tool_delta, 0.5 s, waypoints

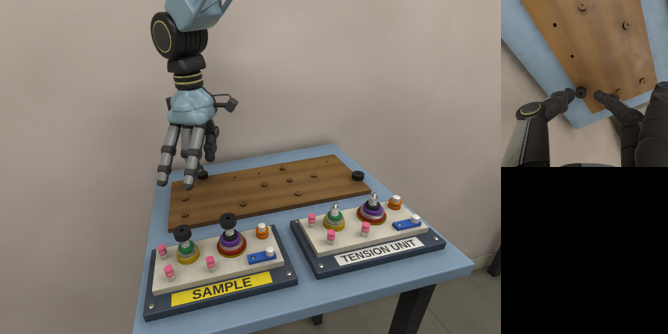R -139 308 588, 1 100 0, -33 0 -94, 33, tips 0 -29 176, 30 122 159, 0 27 179, -30 124 157. Base. Camera 382, -4 50 87, 100 8 0

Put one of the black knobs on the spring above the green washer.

R482497507501499498500t500501500i500503497m500499500r500500500
